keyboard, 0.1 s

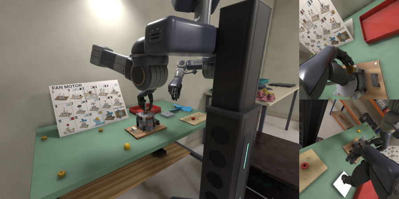R 178 236 923, 0 100 0, -55 0 -84, 40, tips 15 19 124, 24 74 125, 6 74 125, -10 41 66, -21 39 59. L -23 273 817, 6 99 -10, 86 -10 -50, 20, tips 15 -26 125, 24 -61 126, 6 -61 126, -10 -41 66, -21 -39 59. Base. Camera 388, 0 26 97, 100 2 0

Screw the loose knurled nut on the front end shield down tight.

R> x1 L> w1 e9 x18 thumb 0 -3 -1 index 0 2 -1 middle 0 2 0 ring 0 0 -1 little 0 0 -2
